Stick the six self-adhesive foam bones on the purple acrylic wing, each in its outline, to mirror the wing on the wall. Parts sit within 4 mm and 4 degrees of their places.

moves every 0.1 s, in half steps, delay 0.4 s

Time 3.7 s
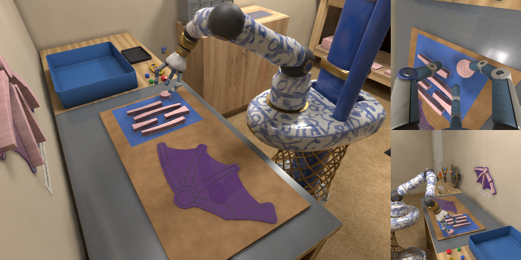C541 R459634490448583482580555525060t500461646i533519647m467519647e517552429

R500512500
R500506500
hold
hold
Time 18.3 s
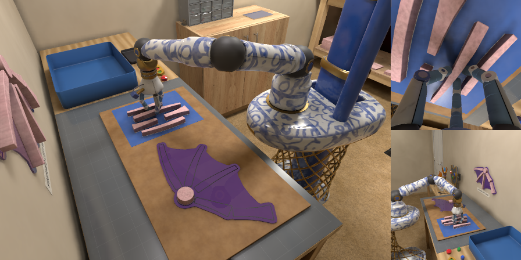C541 R453643460500600500454500589021t500483646i516512648m486511647e519567413

hold
hold
R500500500
hold
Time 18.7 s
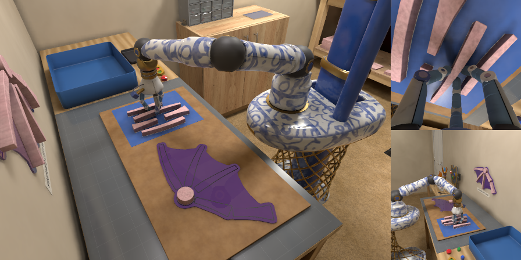C541 R453643460500600500454500589020t500482647i515510647m486510646e519567413

hold
R500490500
R500480500
R500468500e504492499
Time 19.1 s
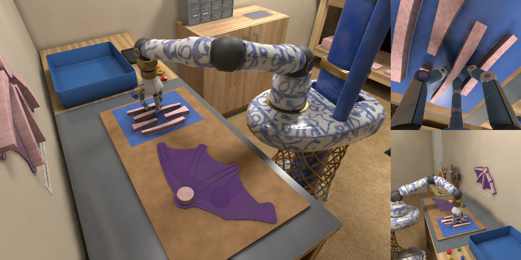C541 R453643460500600500454500589020t500482647i515510647m487510646e519567413

R503458494500498500500
R507458477500488500500
R511464457500474500500
R518476424500456498500e541480463
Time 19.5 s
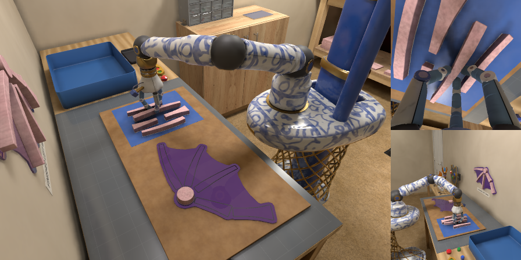C541 R453639460500600500454500589019t500482647i515510647m487510646e519565413

R525488394500440498500e555484450
R531496377500430500500e565482446
R532500369500424500500e567482450
R533500365500422500500e564484456
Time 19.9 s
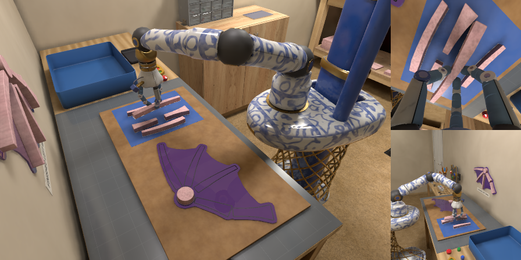C541 R455632450500600500438500578019t500482647i515510647m487510646e525561408

R533500365500422500500e561488461
R533502367500424500500e554492468
R532506371498426500500e548496474
R528512387498436500500e535502478
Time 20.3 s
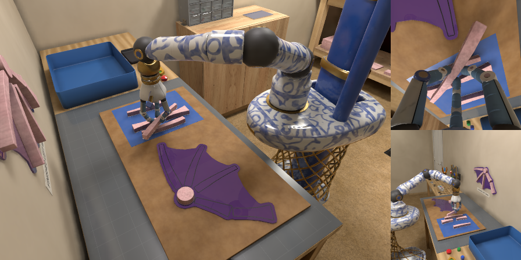C541 R462631423500600501406499534019t500482647i515510647m487510646e539557397

R523516410498448500500e524506483
R515518443498466500500
R508514471500482500500
R501506490
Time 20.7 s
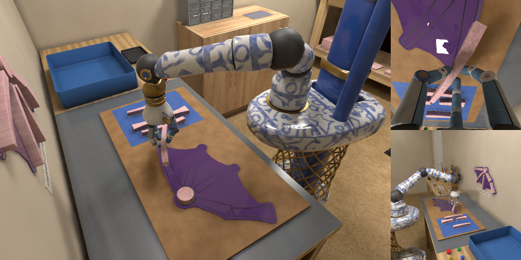C541 R469632395499600501402499481019t500482647i515510647m487510646e550556391

hold
R500500502498500500500
hold
hold
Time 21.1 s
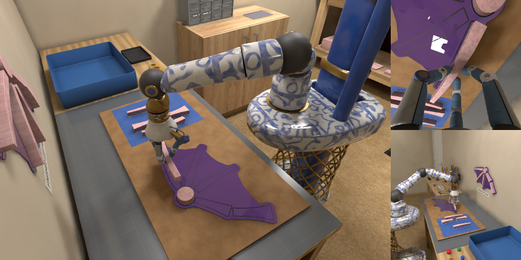C541 R471635387499600501407499464019t500482647i515510647m487510646e552558389

R500508498498500498500
R499518496
R498526498
R500528500
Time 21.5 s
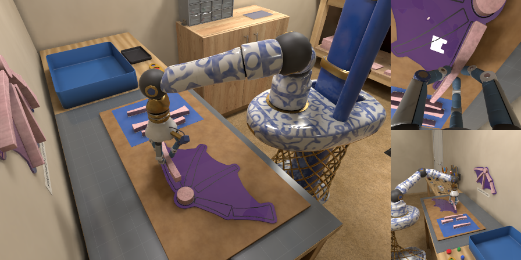C541 R471635387499600500407499464019t500482647i515510647m487510646e551558389

R500522500
R500516500
hold
hold
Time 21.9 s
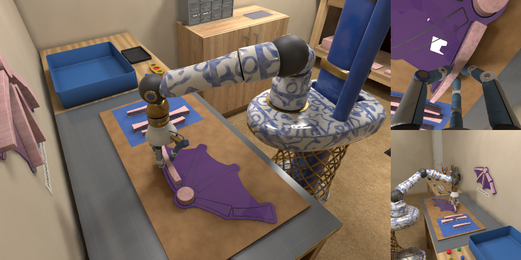C541 R470640387500600499407500464019t500482647i515510647m487510646e550560389

hold
Rt500501499i500499499m499499500
Rt500501500i500499500
Rt500499500i501500500m499500500
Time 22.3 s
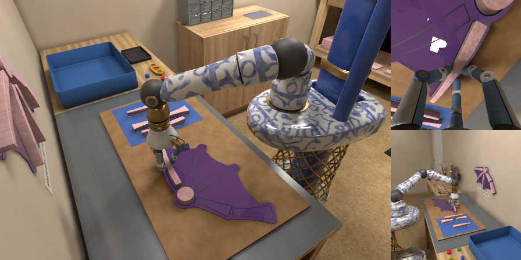C541 R470642387500600499407500464022t500480648i516511648m486511646e550560389

Ri501500500m499500500
Rt500499500i502500500m498500500
Rt500498500i503501500m497501500
R500488500497500506500t500494499i506502500m494502500
R502476500495500511500i507502499m492502500
R502472500491502521500t500497499i504501499m495501500e543470497
R500476500488500529500i501500500e555468497
R496480498486500532500e552468500
R490484497486500532500i499499500
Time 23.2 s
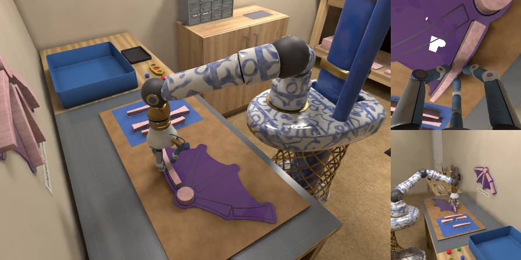C541 R470640386496600497407495464032t500475647i521513647m481513646e552558389

R488490497486500532500
R490498497486500532500
R496504498486500532500
R502508500488502531500e527478509
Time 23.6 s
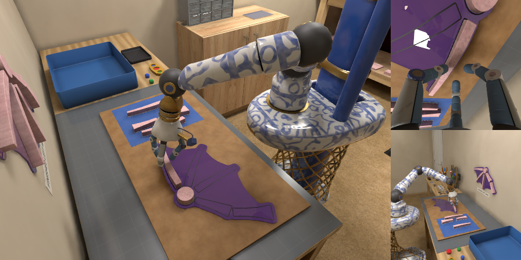C541 R469636386474596488410471466035t500475646i522513647m479513646e563551389

R503512504494502519500
R502516502
R498512500500500502500
R498508500t500497502
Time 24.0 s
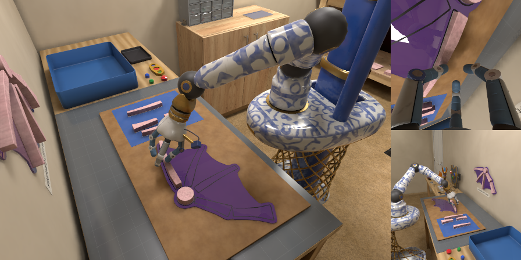C541 R467636385453585478420448471034t500475646i522513647m479513646e569545391

Rt500495503
Rt500494503
R496502498t500492504
R496496498t500491504
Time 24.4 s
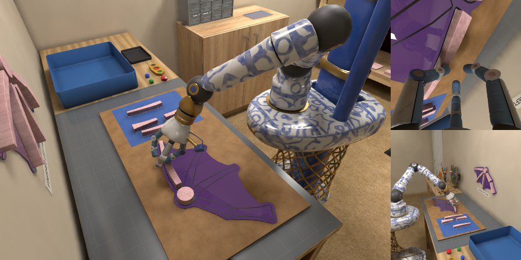C541 R468638385449583478422445471031t500479644i522513647m479513646e570545391

R498486500
R498470502500498498500t500492503
R499458506500494498500
R500456520508482501500t500502499
R499460538516466504500t500504498
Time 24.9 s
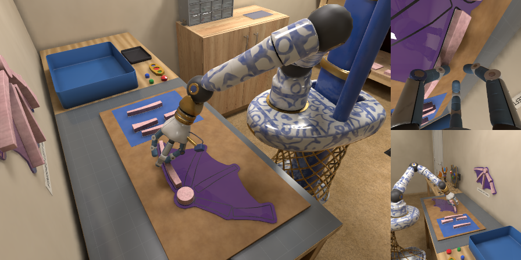C541 R467637385449583478422445471033t500477647i522513647m479513646e570544392

R499474558527450509500t500504498e488470531
R499488576536438517500e484472532
R500496583544432522500e486472534
R499498589547430524500e486474532
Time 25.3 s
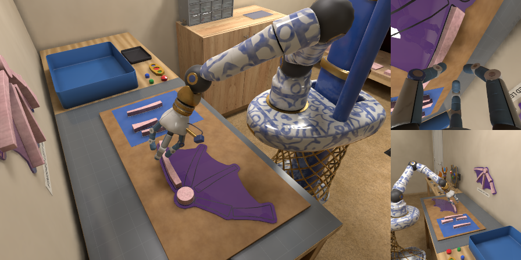C541 R467628388452584477425446462036t500472648i522513647m479513646e570538397

R499500587550430520500
R499502587553430513500
R497512586555426495500
R496520582553426476500e438530492
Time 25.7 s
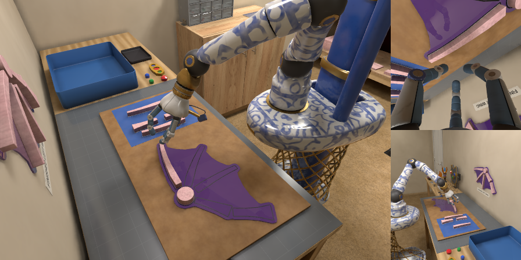C541 R467626405451584478459455420035t500474647i522513647m479513646e567532404

R493530570545434459500e415554483
R493534556537444448500e401566488
R495532540524464451500e410562497
R497524522513482463500e433548502
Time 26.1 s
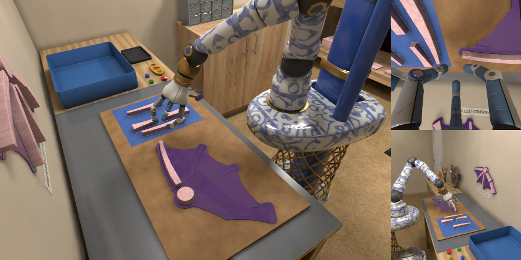C541 R467627423459590486511489401035t500474647i522513647m479513646e558533407

R499512508504494480500
hold
hold
R500498498500500500500
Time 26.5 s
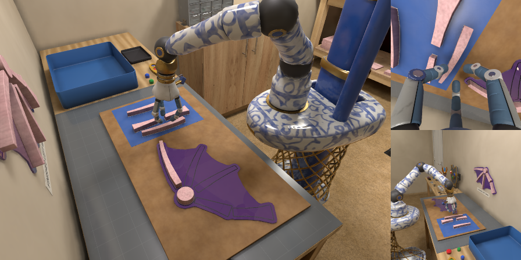C541 R467634434495600499544502410034t500475647i522513647m479513646e540545406

hold
R500500500
R500502500
R496510500
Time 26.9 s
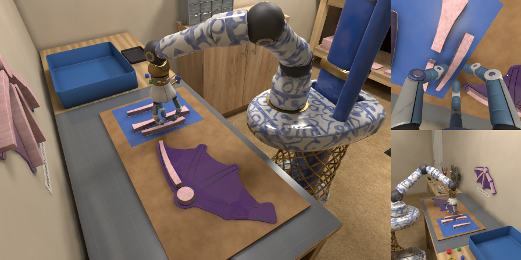C541 R467635435500600500545500411034t500475647i522513647m479513646e539546406

R494520499
R496526500
R500528500
R500524502500500502500
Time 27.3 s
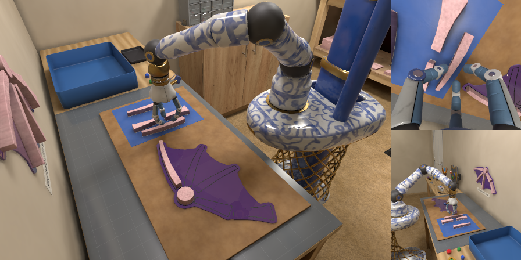C541 R467636435500600500545500411034t500475647i522513647m479513646e538546406

R500516502
R500506500
R500502500
hold
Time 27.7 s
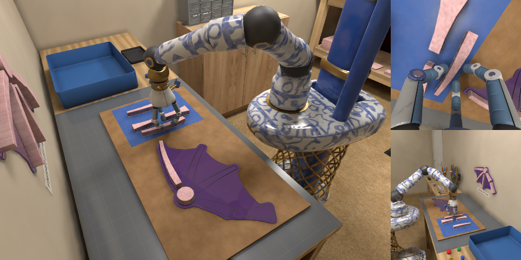C541 R466641435500600500545500411034t500475647i522513647m479513646e536548406

hold
Rt500505501i497498501m503498501
hold
Rt500506500
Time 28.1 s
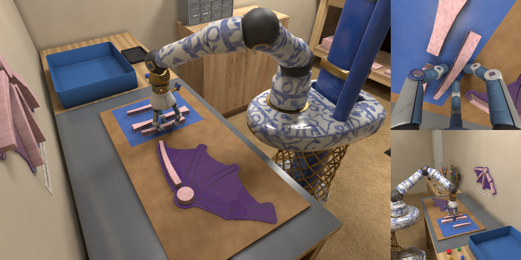C541 R466643435500600500545500411034t500475647i522513647m479513646e536549406

Rt500505499i496497499m503497500
Ri495497499m503497500
Rt500505498
Rt500506497m503496500
Rt500508497i497497499
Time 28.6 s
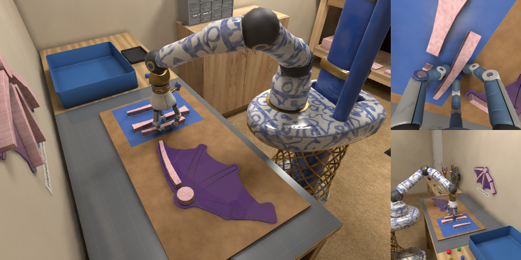C541 R466643435500600500545500411027t500480647i519511648m481512647e536549406

Rt500509496m504494498
Rm505493497
hold
hold
R500490500
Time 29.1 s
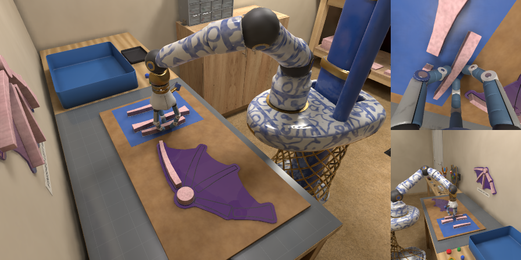C541 R466643435500600500545500411024t500482647i517512648m482511648e536549406

R500480500e506496499
R500468500e510492499
R502460496500502500500e512486501
R505458491500514500500e519486496
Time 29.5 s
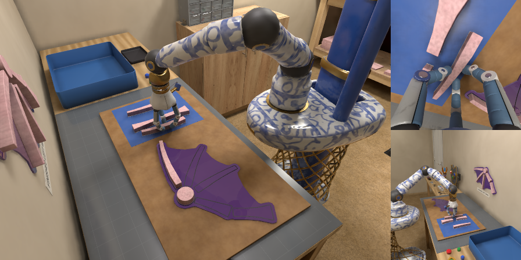C541 R466643435500600500545500411023t500483646i517512648m482511648e536548406

R511464479500528500500e522492489
R519476464500550498500e529502475
R528490451498568498500e535510464
R531498441498580500500e541516459
